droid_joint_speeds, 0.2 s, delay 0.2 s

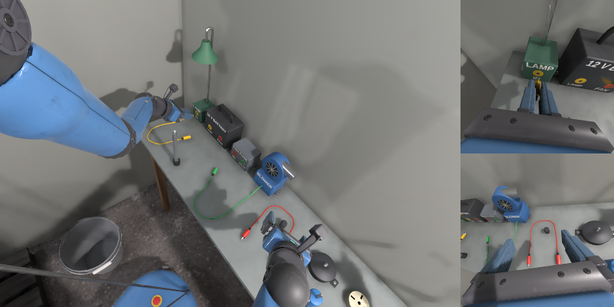R joints -31 -8 111 4 -53 -172, 477 38 987, 62 44 -65, 45 -88 -16, 94. L joints 63 22 49 -123 50 -85, 462 657 873, 79 13 -60, 16 -99 0, 13. Torso joints 802. Camera 173 -36 1554, 40 49 -77, 86 -49 14

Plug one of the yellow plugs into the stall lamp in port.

[0.00, 0.00, 0.00, 0.00, 0.00, 0.00, 0.00, -0.04, 0.06, -0.10, 0.02, -0.05, -0.01, 1.00, 0.000]
